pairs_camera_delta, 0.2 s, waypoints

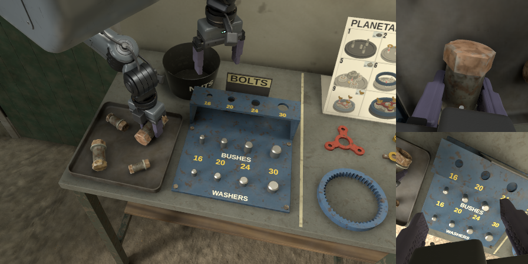R 49 -177 834, -1 62 78, 92 -30 25, 94. L -141 -11 1000, 2 59 81, -84 -43 33, 43. Base. Camera 804, 1 -62 -78

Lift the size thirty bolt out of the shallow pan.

R: grip=-30 | L: position x=+1 y=-18 z=-24 rotation rx=+0.0 ry=+0.0 rz=+0.0 grip=-10 | base forward=+0 left=+0 turn_left=+0.0
